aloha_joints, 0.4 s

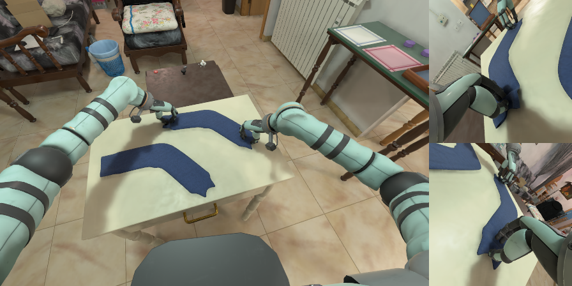R joints 35 49 -37 103 72 -67 20, 497 -177 813, 0 1 -100, 74 68 1, 22, tips 13 22 105, 18 56 105, 4 57 105. L joints 61 29 -40 53 103 -73 -33, 612 119 811, 1 0 -100, -33 94 0, 5, tips 13 -34 101, 17 -49 103, 4 -54 103. Torso joints 241. Base. Head -6 49. Camera 133 -8 1354, 55 -7 -83, -10 -99 1
[1.059, 0.499, -0.706, 0.920, 1.790, -1.277, -0.579, 0.06, 0.013, -0.034, 0.101, 0.017, -0.049, 0.103, 0.004, -0.054, 0.103, 0.615, 0.851, -0.642, 1.805, 1.262, -1.163, 0.354, 0.27, 0.013, 0.022, 0.105, 0.018, 0.056, 0.105, 0.004, 0.057, 0.105, 0.241, 0.000, 0.000, 0.000, -0.103, 0.855]

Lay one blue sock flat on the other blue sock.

[1.066, 0.490, -0.709, 0.913, 1.785, -1.275, -0.574, 0.00, 0.016, -0.054, 0.092, 0.017, -0.034, 0.097, 0.004, -0.045, 0.101, 0.628, 0.839, -0.650, 1.787, 1.262, -1.171, 0.356, 0.11, 0.013, 0.030, 0.105, 0.018, 0.049, 0.105, 0.004, 0.050, 0.105, 0.241, 0.000, 0.000, 0.000, -0.103, 0.855]
